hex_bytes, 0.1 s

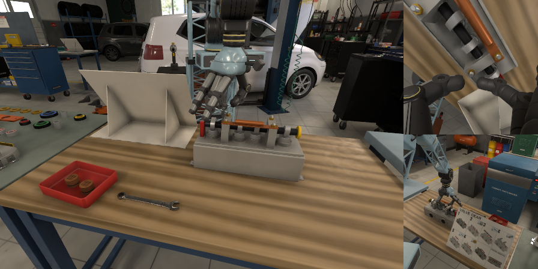R 85 212 589, -1 100 1, -80 0 -60, 18, tips 0 -22 158, 30 116 164, 0 20 160, -30 117 164. Base. Camera 394, 0 47 88, 100 0 0

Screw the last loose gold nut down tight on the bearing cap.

8187AE749800800800C0F8007D180D8008137F180082D8008008127F0800800800
